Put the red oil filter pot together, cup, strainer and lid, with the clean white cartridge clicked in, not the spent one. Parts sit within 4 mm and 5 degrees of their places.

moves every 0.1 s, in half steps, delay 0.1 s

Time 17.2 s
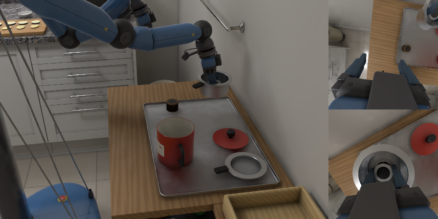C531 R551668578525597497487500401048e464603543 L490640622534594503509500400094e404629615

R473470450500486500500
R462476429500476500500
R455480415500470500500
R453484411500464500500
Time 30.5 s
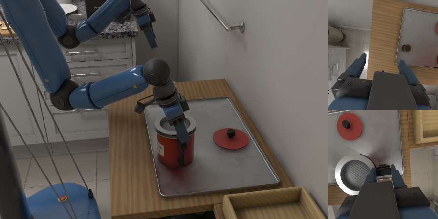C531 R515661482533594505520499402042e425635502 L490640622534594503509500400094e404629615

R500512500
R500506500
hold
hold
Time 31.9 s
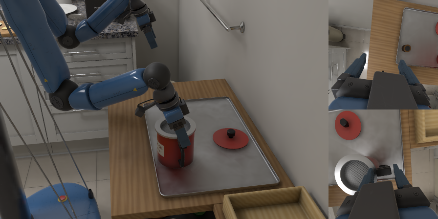C531 R516664482533594505520499402058e425635502 L490640622534594503509500400094e404629615

hold
R500488500
R503470502503500500500
R522468515503500500495
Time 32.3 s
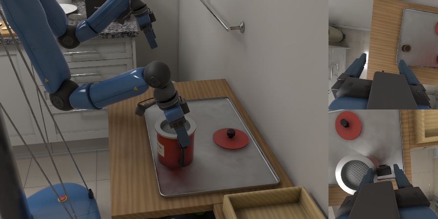C531 R516662483533594505520499402058e425635502 L490640622534594503509500400094e404629615

R552484534
R572502547500502500500
R580516551501504498500
R579526552501506498500
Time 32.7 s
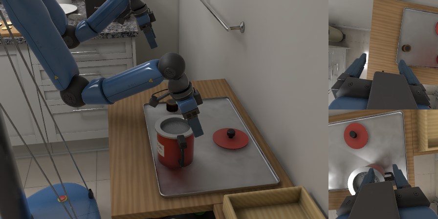C531 R528660490533594506519500402053e434632502 L490640622534594503509500400094e404629615

R573530556
R568534559500504500500
R563536563500506500500
R559538567500506497500
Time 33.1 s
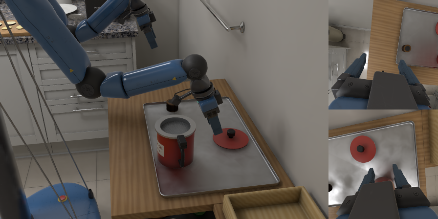C531 R546668505533594505515500401053e448625507 L490640622534594503509500400094e404629615

R554540571500504497500
R547542573501504498500
R541542574501504498500
R531536563
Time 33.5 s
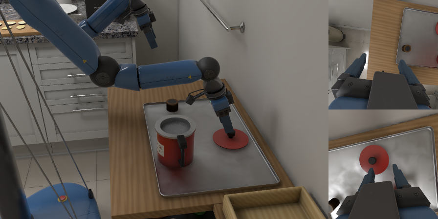C531 R556677519533594504512500401053e455620512 L490640622534594503509500400094e404629615

R521524545
R511514524
R504506511500502500500
hold
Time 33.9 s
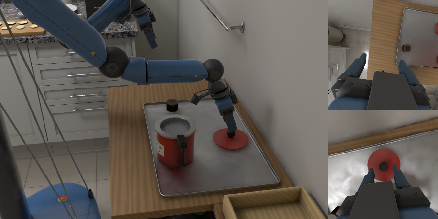C531 R560682527534594504511500401053e461614517 L490640622534594503509500400094e404629615

hold
hold
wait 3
R502506501
R506514502
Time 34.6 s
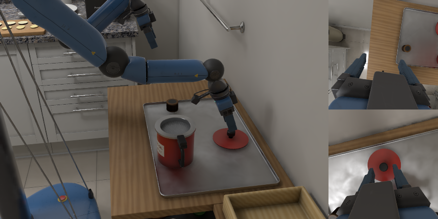C531 R560682527534594504510500401053e462614517 L490640622534594503509500400094e404629615

R509516502
R507516501
R504528501
R500540500500500500460
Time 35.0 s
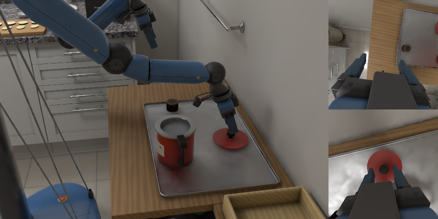C531 R562685528534594504510500401053e464612517 L490640622534594503509500400094e404629615

R500530500500500500460
R500516500500500500460
R500506500
R498502499500500500460
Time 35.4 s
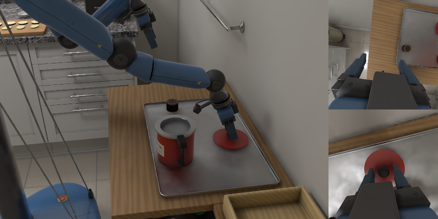C531 R562692528534594504510500401051e468608518 L490640622534594503509500400094e404629615

R498500499500500500464
hold
hold
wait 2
R500478500
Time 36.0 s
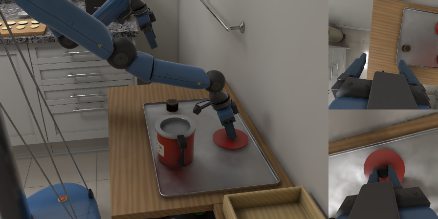C531 R562692528534594504510500401029e468608517 L490640622534594503509500400094e404629615

R498452499500498500500
R492422497
R483402492500496500500
R472396488
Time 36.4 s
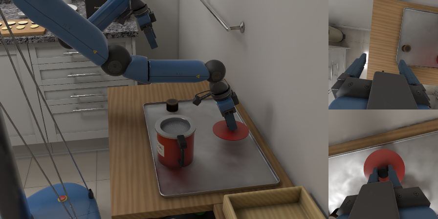C531 R560677527534594504512500401029e461615516 L490640622534594503509500400094e404629615

R458404482500496500500
R443418472500494500500
R428434466500494500500
R416456461500496500500
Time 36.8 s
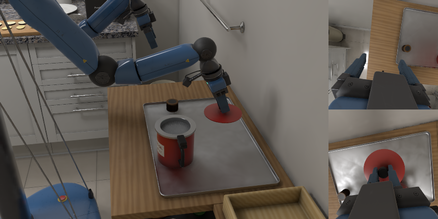C531 R548658521534594506516500401029e450623513 L490640622534594503509500400094e404629615

R407474457500494500500
R404486454500494500500
R404494454500496500500
R405500455499496502500
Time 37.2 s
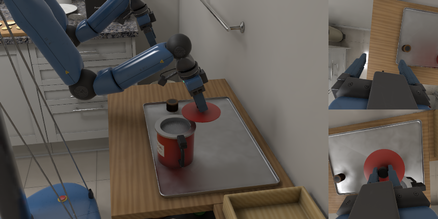C531 R530654513534594507519500402029e438630510 L490640622534594503509500400094e404629615

R410502456499496502500
R431508468
R457514481
R480510489
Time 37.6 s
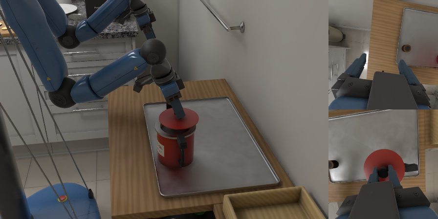C531 R512656505534594507521500402029e423636508 L490640622534594503509500400094e404629615

R494504495
hold
R498500499
hold
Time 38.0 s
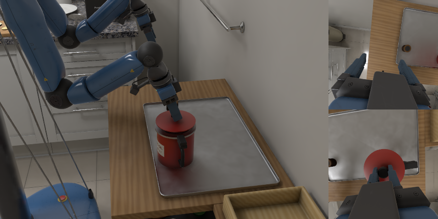C531 R511657504533594507522500402029e420637508 L490640622534594503509500400094e404629615

hold
hold
hold
R500502500
R500508500
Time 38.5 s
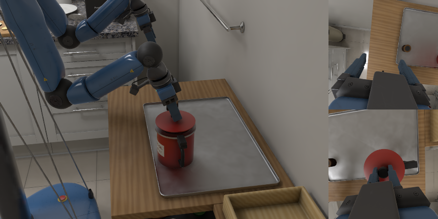C531 R511657504533594507521500402029e420637508 L490640622534594503509500400094e404629615

R499514502
R497518500
R498514499
R500508500
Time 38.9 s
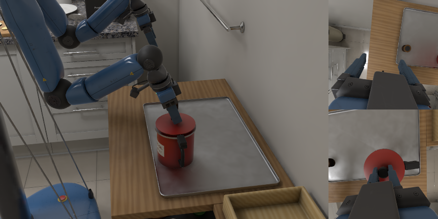C531 R510661504533594507521500402029e418637508 L490640622534594503509500400094e404629615

R500504500
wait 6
R500498500
hold
hold
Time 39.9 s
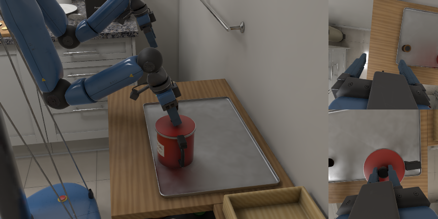C531 R511661504533594507521500402029e418637508 L490640622534594503509500400094e404629615

hold
R500500500500500500517
hold
hold
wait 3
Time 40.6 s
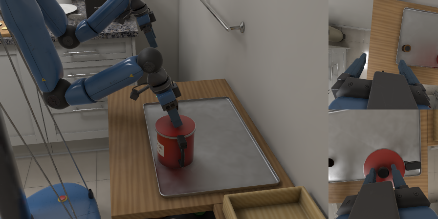C531 R511661504533594507521500402046e418637508 L490640622534594503509500400094e404629615

R500492500500500500514
R500478500
R492464501501498498500
R469456504501498496500
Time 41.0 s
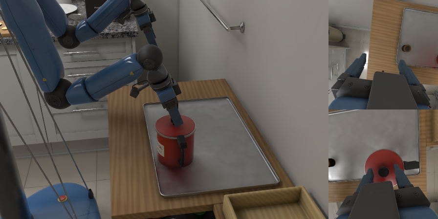C531 R510657504534594508522500402060e419637508 L490640622534594503509500400094e404629615

R448454505502500488500
R429458505505500481500
R421466506506500477500
R421472506507500475500
